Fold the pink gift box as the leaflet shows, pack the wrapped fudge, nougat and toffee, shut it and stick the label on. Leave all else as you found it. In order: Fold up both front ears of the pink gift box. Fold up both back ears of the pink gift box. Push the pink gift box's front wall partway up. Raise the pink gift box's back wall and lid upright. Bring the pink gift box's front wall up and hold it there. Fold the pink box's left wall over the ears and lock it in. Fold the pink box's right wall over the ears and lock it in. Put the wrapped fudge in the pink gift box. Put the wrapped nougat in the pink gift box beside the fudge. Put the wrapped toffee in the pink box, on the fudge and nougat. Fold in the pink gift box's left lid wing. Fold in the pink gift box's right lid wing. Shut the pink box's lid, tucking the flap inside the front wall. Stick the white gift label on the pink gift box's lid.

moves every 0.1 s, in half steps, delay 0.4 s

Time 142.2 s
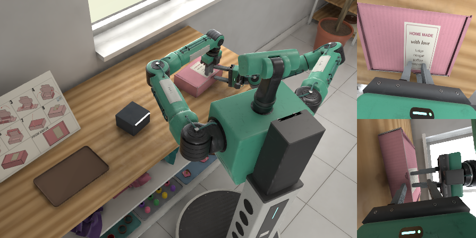C548 R561800607410514542487401507057e694751588 L556806609499600501570500572026e491752541

R549446556485534476500e519432480 L436422465e444458473
R547448557485534476500e517448479 L409454447
R539458547486528479500e509464486 L397470436
R531466535489522483500e506474491 L396474432
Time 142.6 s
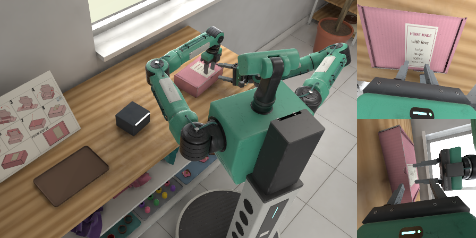C548 R568796609413518545485402509070e701748584 L555800609500600500570500572053e490750541

R517480518494512490500e500486498 L398474433
L402476435
R500498500 L415480447
L437486460
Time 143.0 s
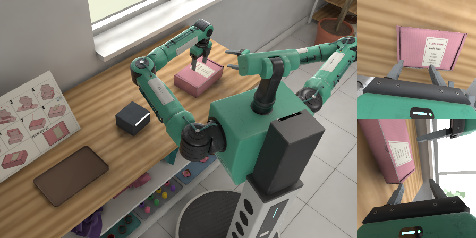C548 R578786621429536561473407524070e705736579 L538787599500600500570499572070e473743532

L466492478
L488496491
hold
hold
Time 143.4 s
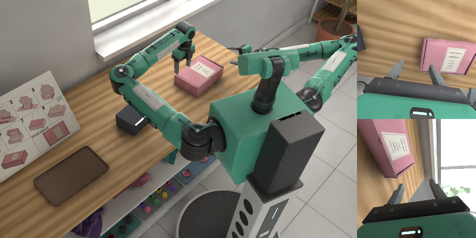C548 R580783623434541563471409528070e705735578 L518783586500600500570499572070e456742517

hold
hold
hold
hold
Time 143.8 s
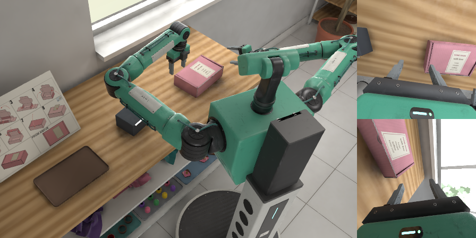C548 R580783624434541563471409528070e705735578 L514782584500600500570500572070e453742514

hold
hold
hold
hold
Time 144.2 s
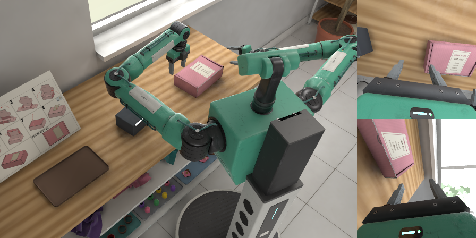C548 R580783624434541563471409528070e705735578 L513782584500600500570500572070e453742514

hold
hold
hold
hold
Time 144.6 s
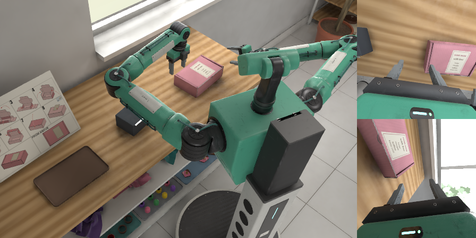C548 R580783624434541563471409528070e705735578 L513782584500600500570500572070e453742514

done
